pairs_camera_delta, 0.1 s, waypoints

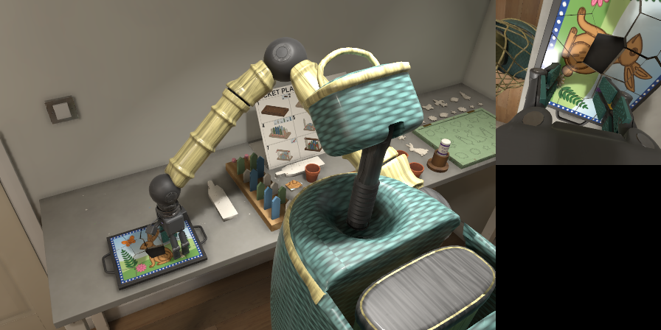R -227 247 1315, 1 78 63, -56 -52 64, 69. Base. Camera 1057, -1 -78 -63

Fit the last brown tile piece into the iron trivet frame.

position x=+10 y=-15 z=-1 rotation rx=+0.0 ry=+3.7 rz=+3.0 grip=-1 | base forward=+0 left=+0 turn_left=+0.0
